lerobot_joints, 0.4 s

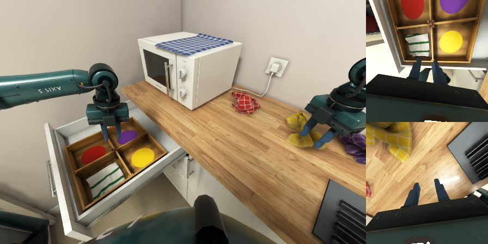R joints 102 66 -95 104 -84 95 -72, 438 -338 273, -1 0 -100, -94 -33 1, 37. L joints 99 60 -100 111 -87 99 -98, 397 303 229, -13 17 -98, 51 -84 -21, 27. Torso joints 412. Base. Head 8 42. Camera 112 12 587, 73 10 -67, 14 -99 0
{"right_j1.pos": 101.6, "right_j2.pos": 66.1, "right_j3.pos": -94.6, "right_j4.pos": 103.8, "right_j5.pos": -83.8, "right_j6.pos": 95.0, "right_j7.pos": -71.6, "right_grip.pos": 34, "left_j1.pos": 99.0, "left_j2.pos": 60.1, "left_j3.pos": -100.0, "left_j4.pos": 111.4, "left_j5.pos": -86.8, "left_j6.pos": 98.7, "left_j7.pos": -97.8, "left_grip.pos": 25, "t1.pos": 412.0, "forward.pos": 0.0, "left.pos": 0.0, "turn_left.pos": 0.0, "pan.pos": 8.1, "tilt.pos": 42.1}

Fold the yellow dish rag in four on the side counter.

{"right_j1.pos": 99.7, "right_j2.pos": 63.6, "right_j3.pos": -94.9, "right_j4.pos": 97.0, "right_j5.pos": -85.1, "right_j6.pos": 93.3, "right_j7.pos": -60.4, "right_grip.pos": 34, "left_j1.pos": 100.6, "left_j2.pos": 62.0, "left_j3.pos": -97.8, "left_j4.pos": 113.2, "left_j5.pos": -85.6, "left_j6.pos": 98.6, "left_j7.pos": -102.2, "left_grip.pos": 28, "t1.pos": 412.0, "forward.pos": -0.1, "left.pos": 0.2, "turn_left.pos": 0.0, "pan.pos": 8.2, "tilt.pos": 42.0}
